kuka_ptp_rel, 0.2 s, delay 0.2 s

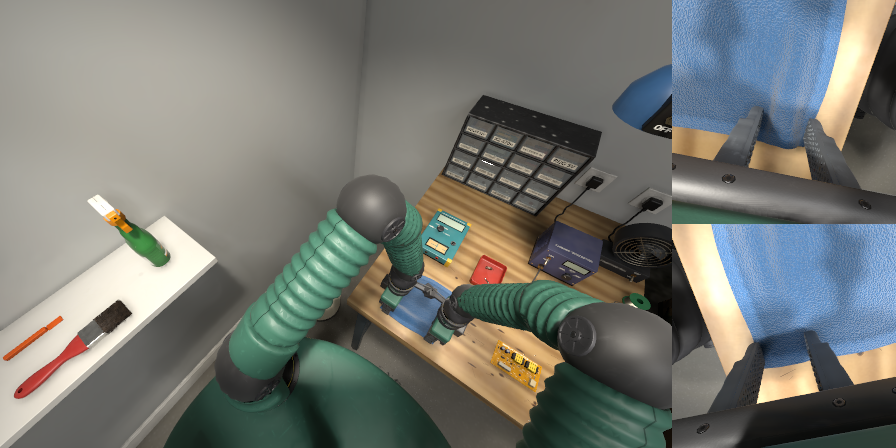R joints -11 45 12 115 -24 22 -49, 424 -57 16, 1 0 -100, 100 1 1, 43. L joints -11 44 7 118 -14 19 -60, 420 85 15, 0 0 -100, -100 -1 0, 44. Torso joints 658. Base. Head 38 54. Camera 90 45 836, 46 36 -81, 61 -79 0

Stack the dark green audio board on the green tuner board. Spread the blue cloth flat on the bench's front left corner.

R: PTP_REL {A1 1.21, A2 -3.40, A3 1.47, A4 1.38, A5 0.83, A6 2.12, A7 -0.70}
R: GRIP(43.7)
L: PTP_REL {A1 0.85, A2 -3.40, A3 1.00, A4 1.25, A5 0.39, A6 2.16, A7 -0.36}
L: GRIP(44.2)
